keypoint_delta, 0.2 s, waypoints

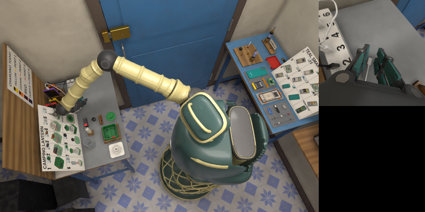R -581 1452 698, 20 77 61, 90 10 -42, 23. Base. Camera 2322, -1 91 41, 100 1 0

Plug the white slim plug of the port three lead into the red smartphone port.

R501515493499489512498492512 B500500500
